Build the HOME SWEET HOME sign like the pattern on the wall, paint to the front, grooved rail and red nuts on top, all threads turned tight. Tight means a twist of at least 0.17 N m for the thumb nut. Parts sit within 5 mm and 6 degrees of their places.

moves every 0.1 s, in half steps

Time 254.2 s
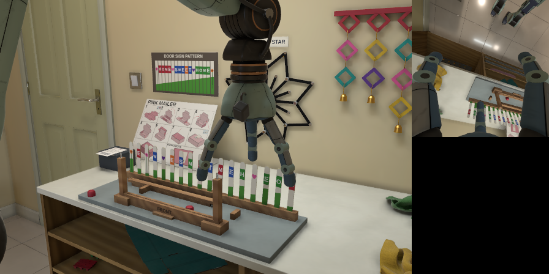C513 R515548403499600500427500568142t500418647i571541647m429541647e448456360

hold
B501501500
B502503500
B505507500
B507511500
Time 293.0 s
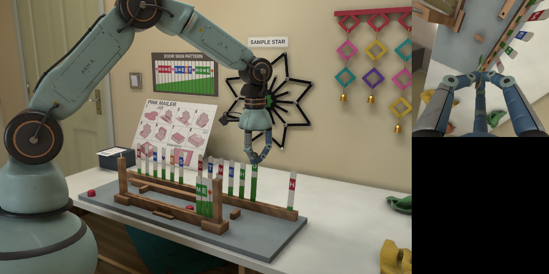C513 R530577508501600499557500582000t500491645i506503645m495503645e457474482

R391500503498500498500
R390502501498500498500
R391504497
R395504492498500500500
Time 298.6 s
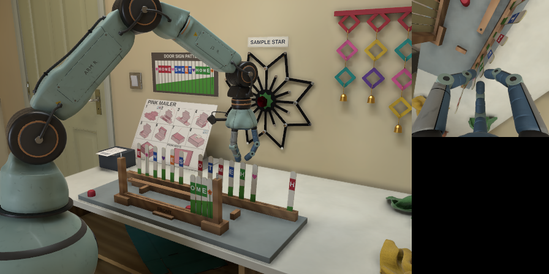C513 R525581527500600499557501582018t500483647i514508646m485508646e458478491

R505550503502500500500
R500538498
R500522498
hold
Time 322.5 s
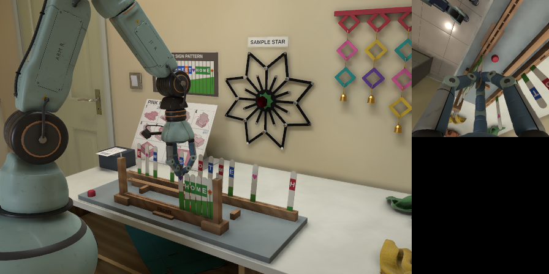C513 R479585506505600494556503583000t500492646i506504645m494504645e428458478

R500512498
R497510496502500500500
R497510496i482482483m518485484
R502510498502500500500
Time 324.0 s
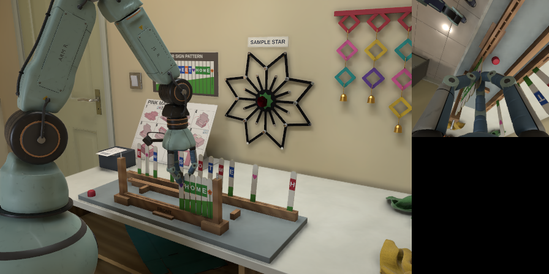C513 R479590506503600497556501583001t500491646i507505646m493504645e432459479

Rt500496500i504502500m496502500
Rt500494500i507503500m493504500
Rt500494500i507503501m493504501
Rt500496500i505502501
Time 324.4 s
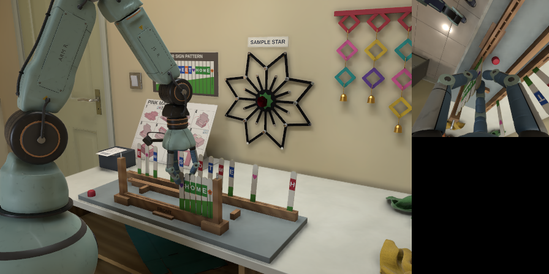C513 R479590506503600497556501583014t500484646i512507646m487508645e432459479

R500498500m498501501
R500484502
R503464504
R506446509
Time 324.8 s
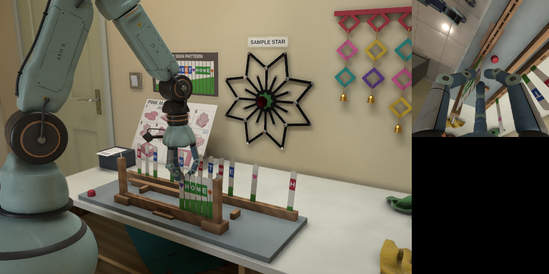C513 R479586506503600497556501583018t500483646i515508646m485509646e429458478

R512440518500500502500
R527454546
R543478573500502502500
R552494588
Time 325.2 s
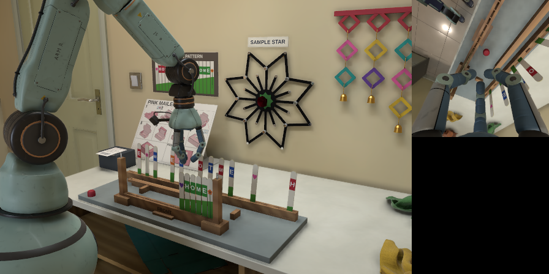C513 R485576515502600497556501583018t500483646i515508646m485509646e429458479

R552500590502500502500
R552500588
R549504586
R546518581502502502500
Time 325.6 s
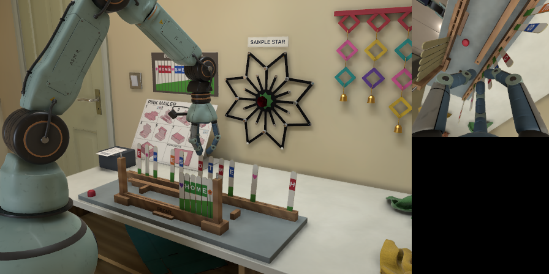C513 R496576534501600498556501583018t500483646i515508646m485509646e440466490

R540534568
R526546540
R509552515502500500500
R500544502
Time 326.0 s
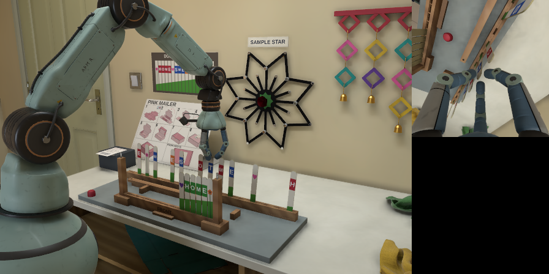C513 R502584544500600498557502582018t500483646i515508646m485509646e448475498

R498532498502500502500
R500516498
hold
hold
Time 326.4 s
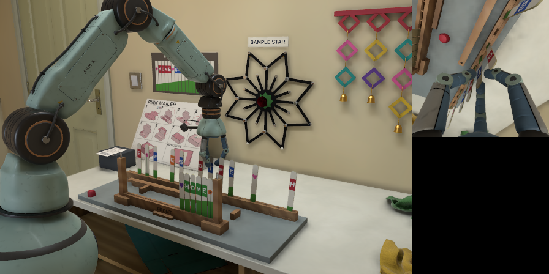C513 R501590544499600499557501582018t500483646i515508646m485509646e449476499

hold
R498500500t500504500i496498500m503498500
hold
Rt500504500i496498500m503498500
Rt500504500i496498500m504498500
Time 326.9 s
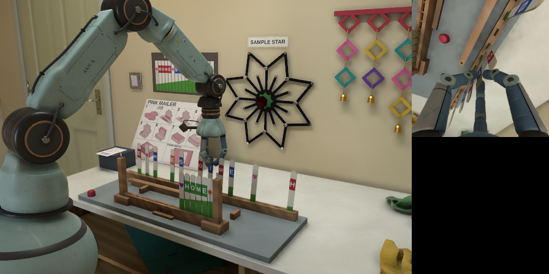C513 R501590544499600499557501582011t500486646i511506647m488507646e449476499

Rt500504500i496498500m504498500
R500498500t500504500i496498500m504498500
R500492500t500504500i495497500m504497500
R502484500t500499500i500499500m504497500
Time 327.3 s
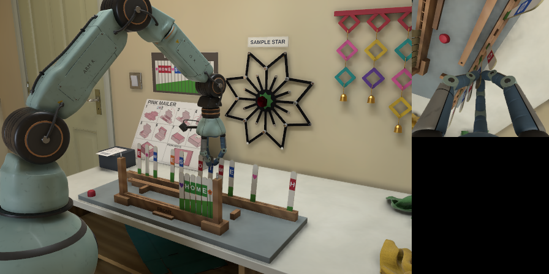C513 R501589544499600499557501582004t500490647i508505647m491506647e449476498

R502470500i500500499m505497500
R499456496t500505498i494496496m505497497
R488452478500500498500t500515493i483490490m513492491
R469454457t500522488i475485482m521488483
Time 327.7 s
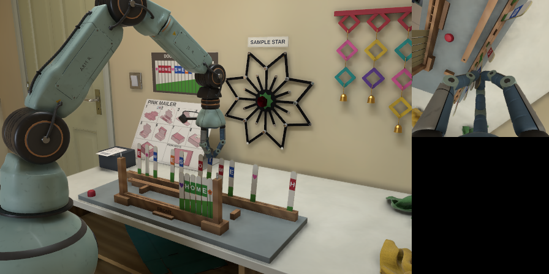C513 R500581542500600499557501582001t500490647i507504646m494504647e445472495

R449470437497500496500t500522486i474484479m523486480
R436488423495500497500
R431500418495500497500i476484480m524486480
R431504420495500497500
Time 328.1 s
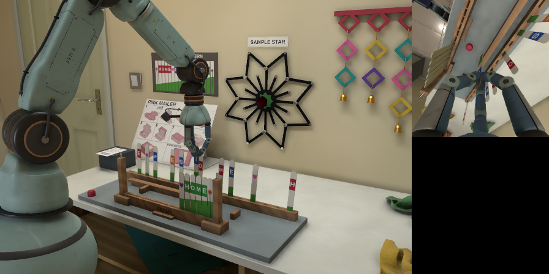C513 R488577526502600498557501582000t500492646i505504646m495504646e434462484

R439508428497500496500
R449510439497500496500
R462512452496502499500
R473510466496502499500
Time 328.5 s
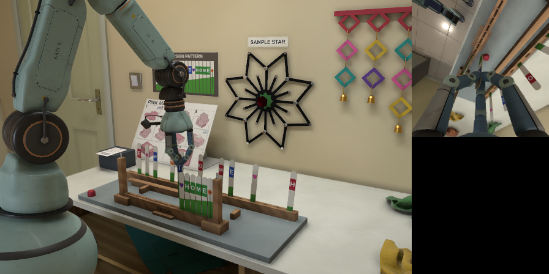C513 R477579513505600496557500582000t500492646i505504646m495504646e425457477

R486506480
R494504491
hold
hold
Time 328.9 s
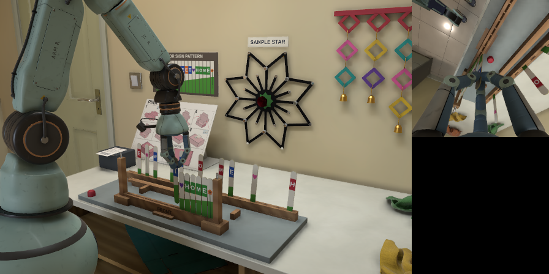C513 R475580510506600495558501582000t500492646i505504646m495504646e424456476

hold
R498502500
R498506498498498498500
R497508496495496497500
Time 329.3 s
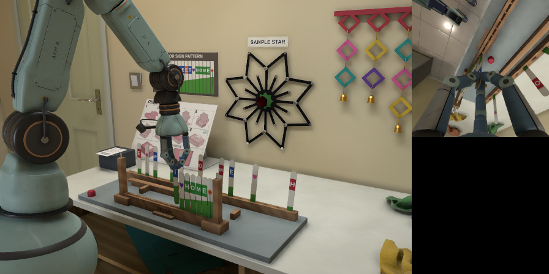C513 R475581510507600494557502582000t500492646i505504646m495504646e424456476

R498510498
R498512500
R500512500
R500510500
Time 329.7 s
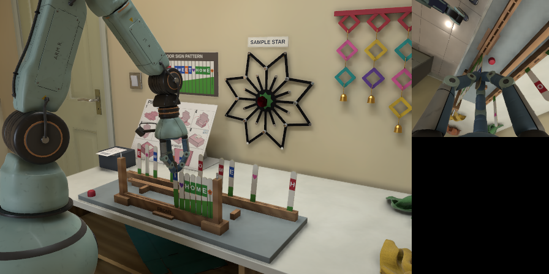C513 R475584510507599493556502583000t500492646i505504646m495504646e425457477

R500510500
R500510500
R500512498i475485479
R498512498
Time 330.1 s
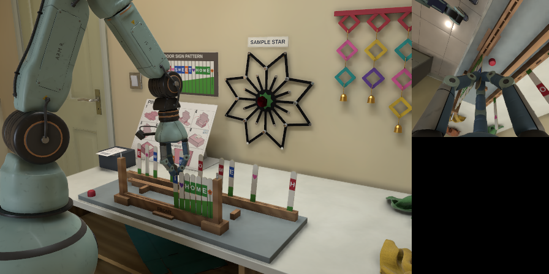C513 R474586509507599493556502583000t500492646i505504646m495504646e426458479

R498510498502500500500
R500510498
R501512496502500500500
R504512497502500502500
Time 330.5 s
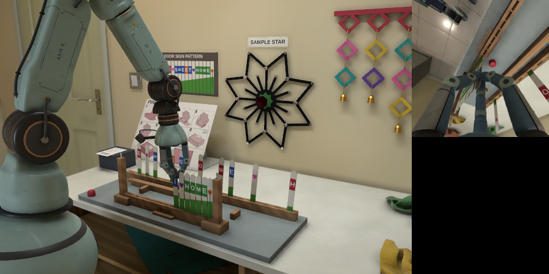C513 R474588509507600494556501583000t500492646i505504646m495504646e428458479

R504510497503500504500
R504508497503500504500
R502506498
hold
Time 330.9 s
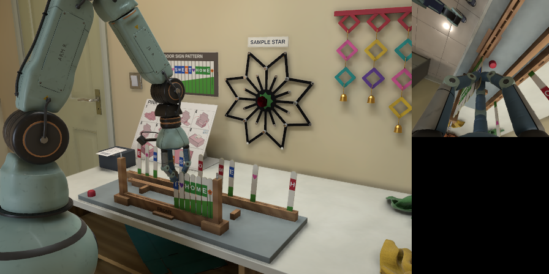C513 R475590509505600496556501583000t500492646i505504646m495504646e429459480

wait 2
Rt500511494i486492491m513492491
Rt500501500i499500500m501500500
R500500502t500498500i502501500m498501500
Rt500496500i503502500m497502500
Rt500492499i507503499m493503499
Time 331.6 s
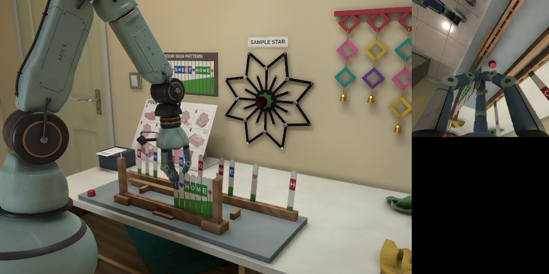C513 R475590509505600496556501583005t500488646i508506646m492506646e429459480

Rt500492499i507503500m493503500
Rt500495500
Rt500499501
R500490500
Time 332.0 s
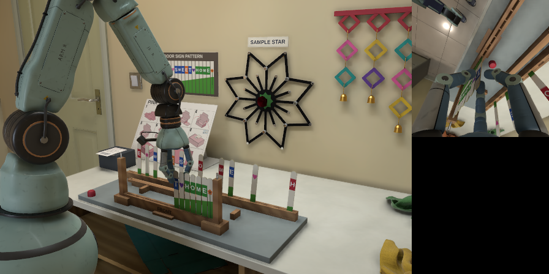C513 R475590509505600495556501583018t500482647i514509646m486509646e429459480

R502470500i501500500
R501452506
R497440517500500502500m499500500
R494446542
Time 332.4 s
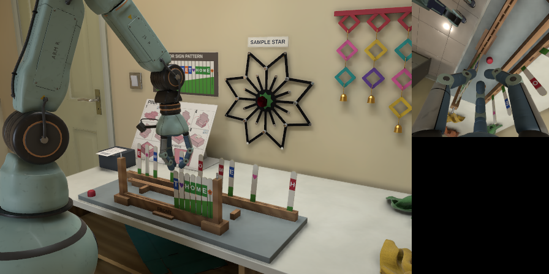C513 R475579511505600496556501583018t500483647i514509646m486509646e424456476

R490466575502500502500
R489486600502500502500
R488498608503500504500
R488500606
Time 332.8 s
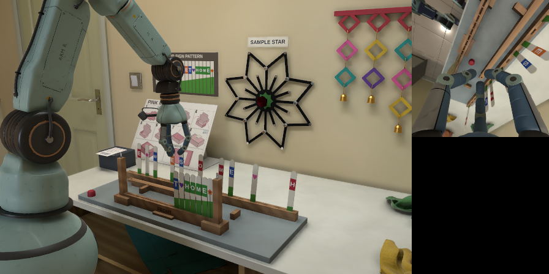C513 R472576532503600497556501583018t500483647i515509646m485509646e425458482

R488500604
R488502606502500502500
R488502606503502504500
R489510602
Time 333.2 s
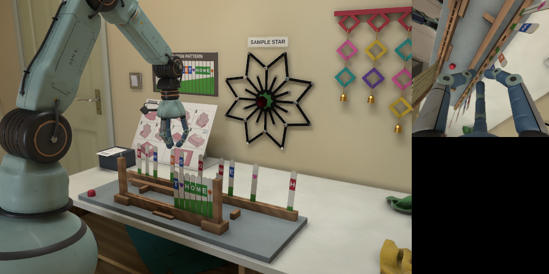C513 R470576552502600497557501582018t500483647i515509646m485509646e430464494

R489524592502500502500
R493538567504500501500
R496552533505500503500
R500552508
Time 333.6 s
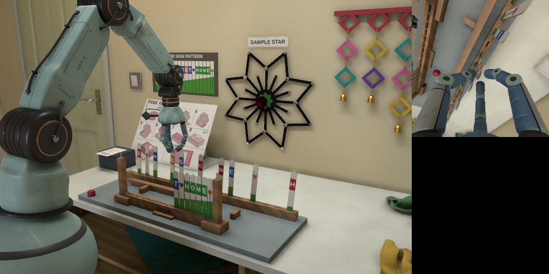C513 R468585567500600498557501582018t500483647i515509646m485509646e433472506

R502540498502500502500
R500524498
hold
hold
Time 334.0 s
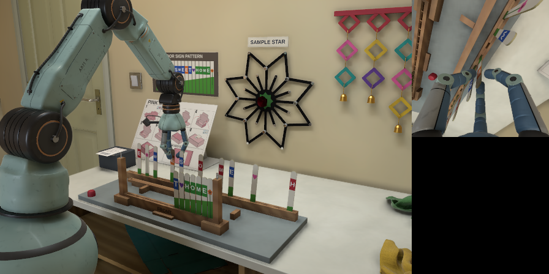C513 R468589567500600499557501582018t500483647i515509646m485509646e435474508

hold
Rt500506500i496497500m504498500
hold
Rt500506500m504498500
Rt500506500i495498500m504498500
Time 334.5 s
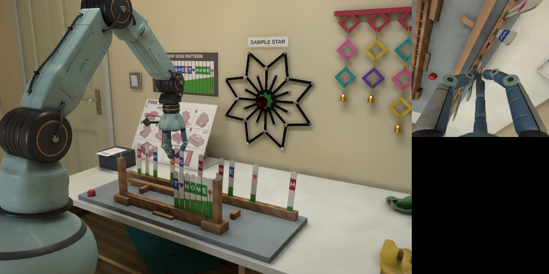C513 R468589567500600499557501582009t500488647i511506647m488507646e435474508

Rt500506500i496498500m504498500
Rt500504500i495497500m504497500
Rt500505497i494496497m505496497
Rt500513492i485490489m515490490
Rt500520486i477486480m523486481
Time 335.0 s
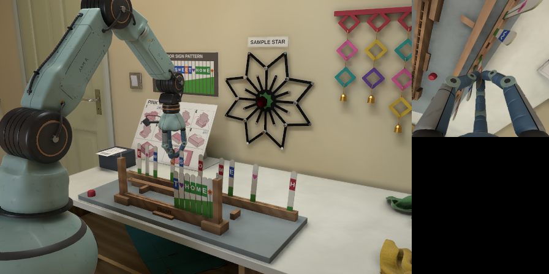C513 R468589567500600499557501582002t500492647i507505647m492505646e435474508

Rt500521486i477485480m523486481
Rt500521486i478485482m522485482
Rt500521487m521485483
Rt500520487
hold
R500496500
R500490500i479484482
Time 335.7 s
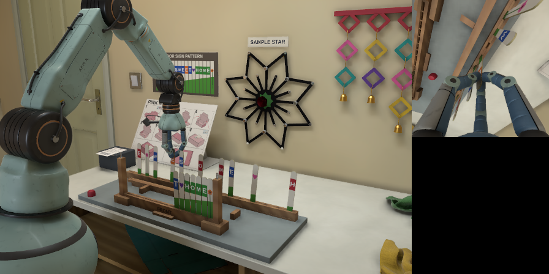C513 R468589567500600499557501582000t500493646i506505645m494505645e435474507

R502476500
R502462498
R501454485
R501452463i480483483
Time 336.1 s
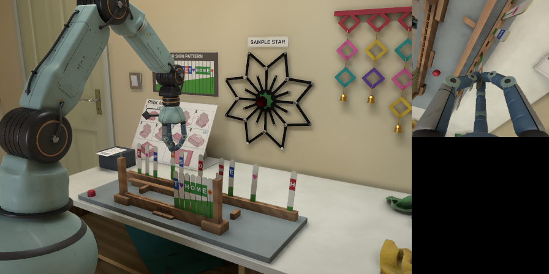C513 R468583566500600499557501582000t500493646i506505645m494505645e433471504

R504460434
R509478409498500498500
R510494396495500497500
R512502392495500497500m520484483
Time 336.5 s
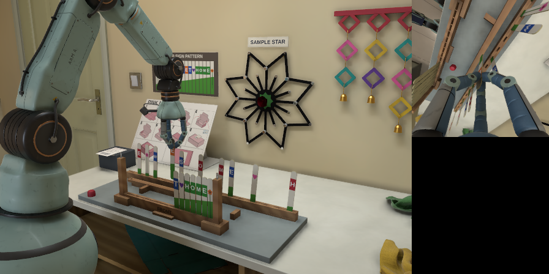C513 R470577548501600499557501582000t500493646i506505645m494505645e429463492

R512504394497500496500
R512506394497500496500
R509506400495500495500
R506508415t500521487i480482483
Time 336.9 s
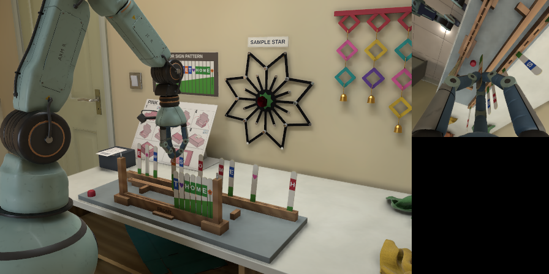C513 R472578527503600497557500582000t500493646i506505645m494505645e425458480

R499510433495502497500
R492512451
R490510469498500498500
R493504485
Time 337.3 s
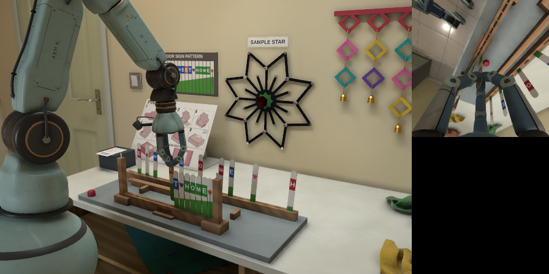C513 R471580514505600495558501582000t500493646i506505645m494505645e422456476

hold
Ri481482483m519484484
hold
hold
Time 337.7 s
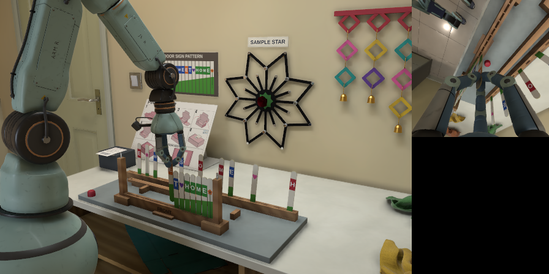C513 R471580513506600495557501582000t500493646i506504645m493505645e422456476

R500502500
R499504496
R499506494498500502500
R499508494
